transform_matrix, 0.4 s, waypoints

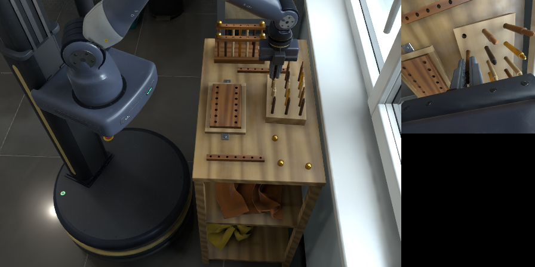R 504 305 91, 0 0 -100, 91 41 0, 8. Base. Camera 749 -577 992, -31 51 -80, 88 47 -4
matrix: -0.414 0.910 0.004 0.504 0.910 0.414 -0.003 0.305 -0.005 0.002 -1.000 0.091; gripper: 0.008
base: 0.000 0.000 0.000

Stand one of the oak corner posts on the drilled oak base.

matrix: -0.414 0.910 0.004 0.478 0.910 0.414 -0.003 0.255 -0.004 0.002 -1.000 0.126; gripper: 0.000
